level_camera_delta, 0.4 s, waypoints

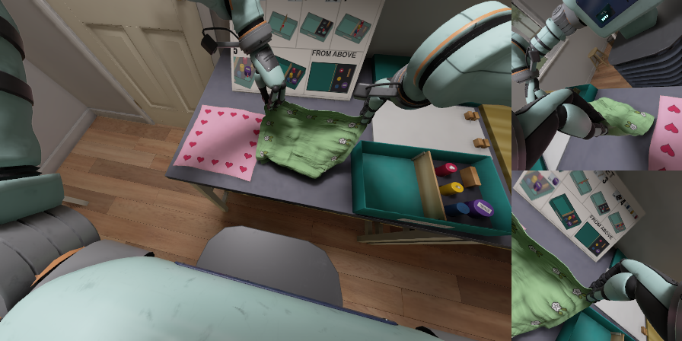R 226 310 257, -1 100 -8, 31 8 95, 0, tips 12 36 105, 18 43 106, 3 39 106. L 19 310 306, 2 100 -1, -67 2 74, 0, tips 11 -31 105, 16 -42 105, 3 -39 106. Base. Head 13 54. Camera 490, -4 91 40, 100 5 0

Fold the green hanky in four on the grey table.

R514542561511500498500t502517495i499488495m501496498 L513541561507500498501t503483494i500511496m500506497 B500500500
